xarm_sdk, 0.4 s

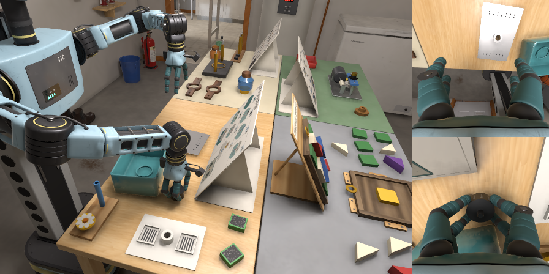R 555 -109 24, 0 0 -100, -13 -99 0, 30, tips 19 -23 131, 19 23 131, -19 23 131, -19 -23 131. L 442 255 228, 0 0 -100, 0 -100 0, 112, tips 19 66 131, 19 -66 131, -19 -66 131, -19 66 131. Base. Camera 766 -696 697, -16 79 -59, 97 23 3
right.set_servo_cartesian([555.0, -109.1, 24.1, 179.8, 0.0, -7.5])
right.set_gripper_position(231)
right.move_thumb(18.7, -23.1, 130.7)
right.move_index(18.6, 23.5, 131.0)
right.move_middle(-18.6, 23.4, 131.0)
right.move_ring(-18.6, -22.7, 131.1)
left.set_servo_cartesian([442.0, 255.1, 228.3, 180.0, 0.1, 0.0])
left.set_gripper_position(850)
left.move_thumb(18.6, 66.1, 131.0)
left.move_index(18.6, -66.1, 131.0)
left.move_middle(-18.6, -66.1, 131.0)
left.move_ring(-18.6, 66.1, 131.0)
base.move(0.0, 0.0, 0.0)

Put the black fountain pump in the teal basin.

right.set_servo_cartesian([554.8, -108.6, 47.5, 179.8, 0.0, -7.5])
right.set_gripper_position(105)
right.move_thumb(18.7, -9.1, 126.7)
right.move_index(18.6, 2.5, 124.0)
right.move_middle(-18.6, 2.4, 124.0)
right.move_ring(-18.6, -2.7, 124.1)
left.set_servo_cartesian([441.9, 255.0, 228.4, 179.9, 0.1, 0.0])
base.move(-0.1, 0.0, 0.0)
